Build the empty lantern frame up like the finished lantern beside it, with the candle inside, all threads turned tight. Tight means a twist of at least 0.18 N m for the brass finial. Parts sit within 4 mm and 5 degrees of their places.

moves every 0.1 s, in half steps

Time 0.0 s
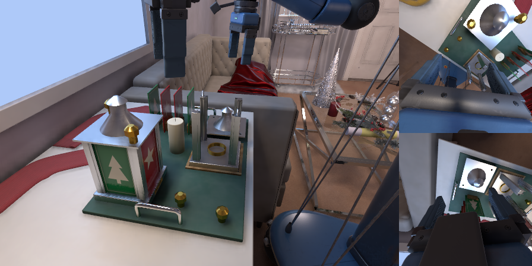C531 R532543433495600497526498403094e611508430 L489523341496600502470497595094e568483330

hold
B502501500
B506503499
B511505497
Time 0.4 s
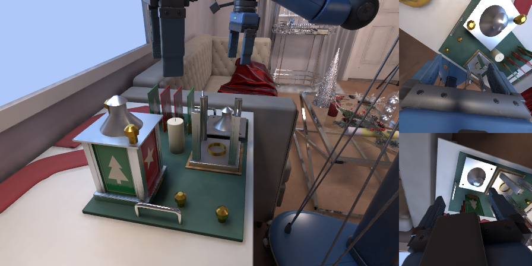C531 R531542433494600497525498403094e610508429 L488523340496600502470497595094e567483330

B517508495
B522510495
B526512494
B529513493
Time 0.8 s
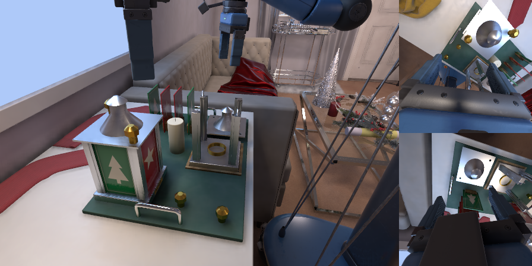C531 R522543429494600497524498403094e602508425 L477523337496600502472497596094e558483326

B531514493
B532514493
B532514492
B531514492
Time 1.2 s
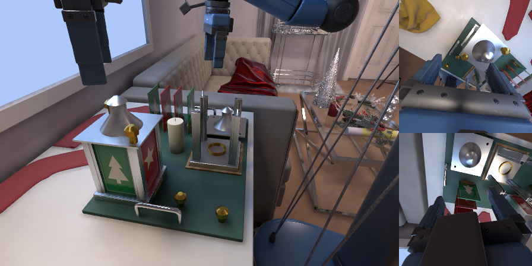C531 R510543423494600497521498402094e590508418 L463523333496600502474497596094e543483320

B529513493
B526512494
L502498500 B522510495
B518508496
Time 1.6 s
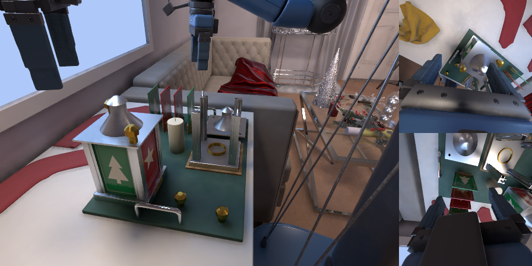C531 R499543419495600497520498402094e580508412 L451523329497600502476497597094e531483315

B512505497
B506503498
hold
hold
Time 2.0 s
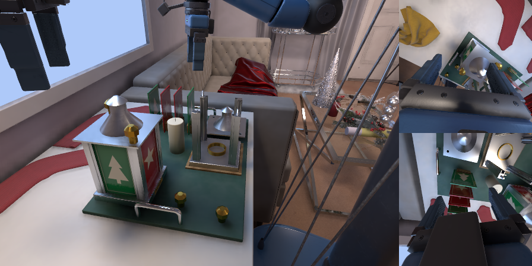C531 R498543418495600497519498402094e577508410 L449523329497600502476497597094e527483313

hold
hold
hold
hold
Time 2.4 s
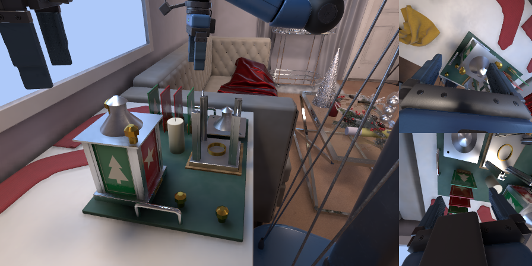C531 R498543419494600497519498402094e577508410 L449523329496600502476497597094e528483313

R493506490500496500470
R489514477500490500500
R482524461502484498500
R473534444502476498500
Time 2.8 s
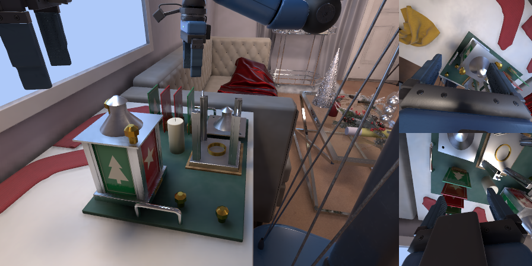C531 R495547412496600498529499404080e575508410 L449523329496600502476497597094e528483313

R466546432500470498500
R462556426502468496500
R468560430502468496500
R476558436502470498500
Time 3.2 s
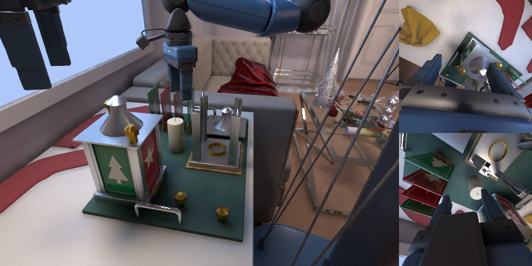C531 R487560396499600499551499414064e568507408 L449523329497600502476497597094e528483313

R481550447502478498500
R487538457500484500500
R490526469500490500500
R493516480500494500500
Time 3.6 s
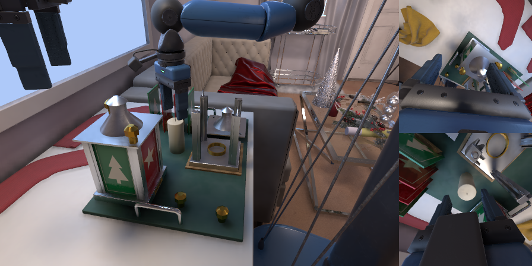C531 R484567388500600500560500420064e562506405 L449523329496600502476497597094e528483313

R497508490
hold
hold
hold
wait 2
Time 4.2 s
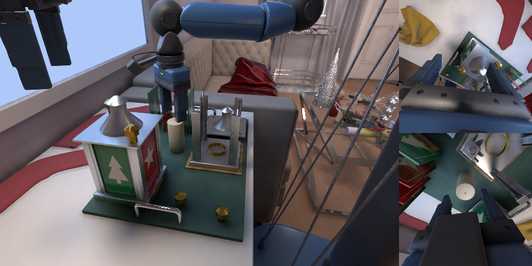C531 R484568387500600500561500420064e562506405 L449523329497600502476497597094e528483313

hold
hold
R502514500
R502530502
R504542502
